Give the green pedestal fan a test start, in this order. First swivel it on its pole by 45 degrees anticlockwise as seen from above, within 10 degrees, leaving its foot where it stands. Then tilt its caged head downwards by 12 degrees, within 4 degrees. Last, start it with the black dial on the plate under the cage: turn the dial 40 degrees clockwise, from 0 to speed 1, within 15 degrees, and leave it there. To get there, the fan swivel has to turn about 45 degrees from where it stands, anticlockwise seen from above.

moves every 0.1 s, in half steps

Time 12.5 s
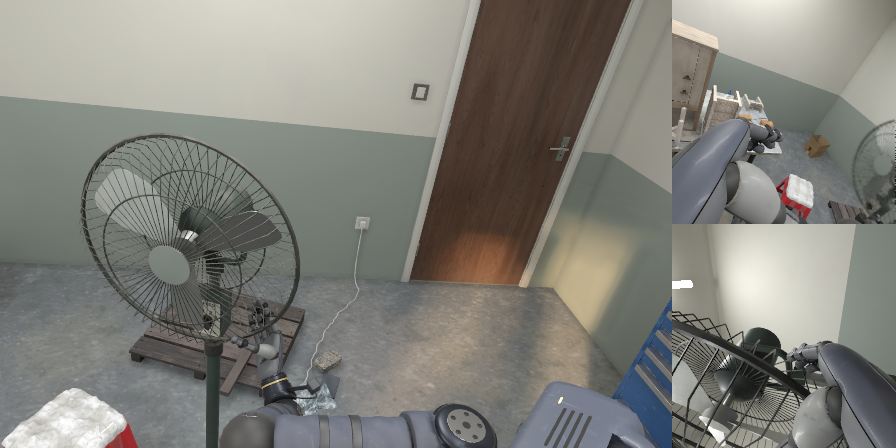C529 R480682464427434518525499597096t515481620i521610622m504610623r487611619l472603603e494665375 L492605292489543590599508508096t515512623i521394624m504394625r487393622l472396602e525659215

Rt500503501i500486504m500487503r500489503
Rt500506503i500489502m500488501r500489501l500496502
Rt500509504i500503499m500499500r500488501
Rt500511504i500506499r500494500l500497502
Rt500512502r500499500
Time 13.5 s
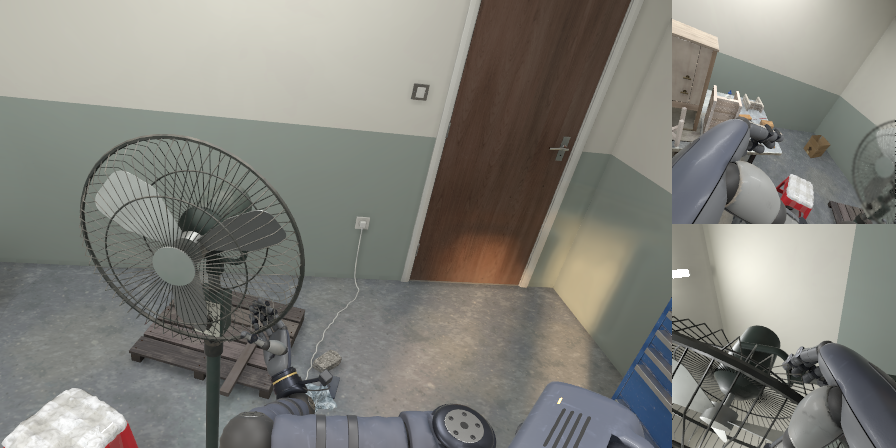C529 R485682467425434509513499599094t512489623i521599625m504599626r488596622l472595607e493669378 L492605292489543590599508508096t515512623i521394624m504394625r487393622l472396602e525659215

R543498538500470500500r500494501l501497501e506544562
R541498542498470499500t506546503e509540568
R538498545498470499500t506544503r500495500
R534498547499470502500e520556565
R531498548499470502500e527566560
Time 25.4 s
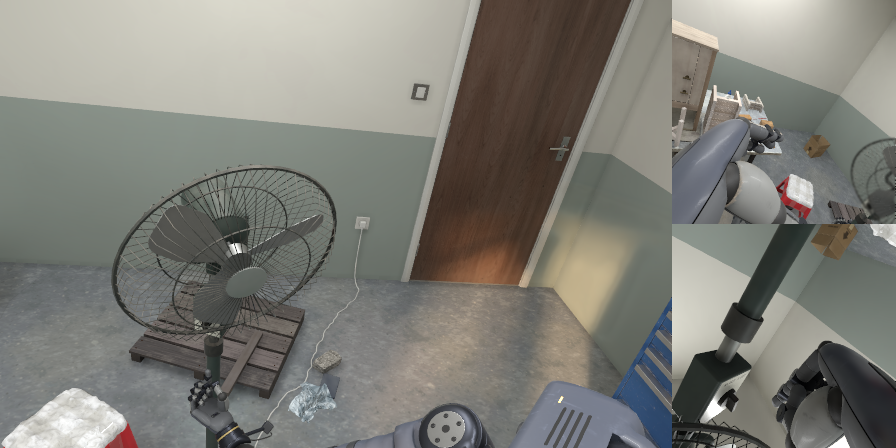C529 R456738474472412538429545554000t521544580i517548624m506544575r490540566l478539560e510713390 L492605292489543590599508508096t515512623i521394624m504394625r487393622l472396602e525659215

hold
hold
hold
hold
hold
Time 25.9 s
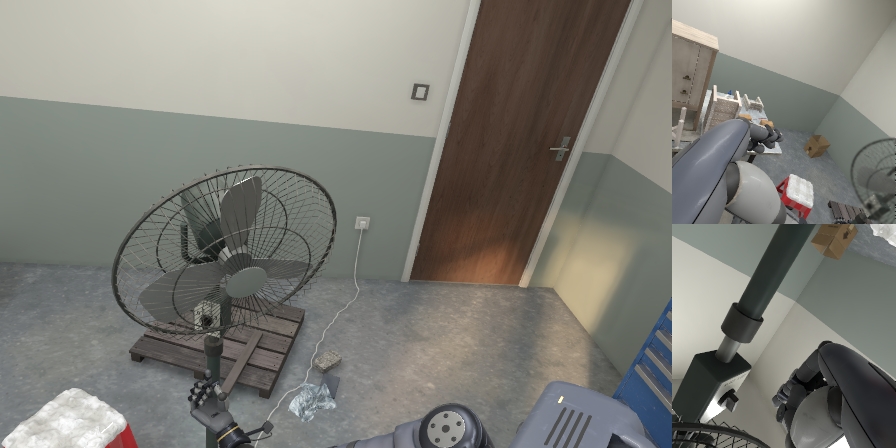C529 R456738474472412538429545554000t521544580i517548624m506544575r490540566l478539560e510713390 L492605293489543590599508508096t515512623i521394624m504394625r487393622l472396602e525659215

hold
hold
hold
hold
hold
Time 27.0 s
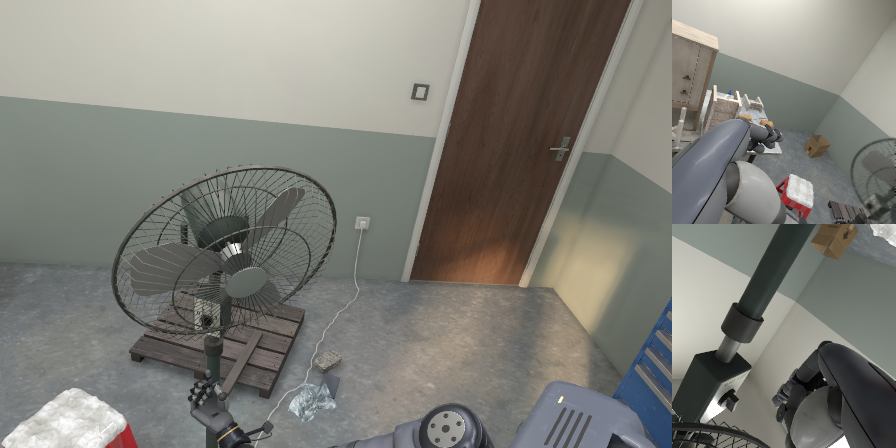C529 R456738474472412538429545554000t521544580i517548624m506544575r490540566l478539560e510713390 L492605292489543590599508508096t515512623i521394624m504394625r487393622l472396602e525659215

done
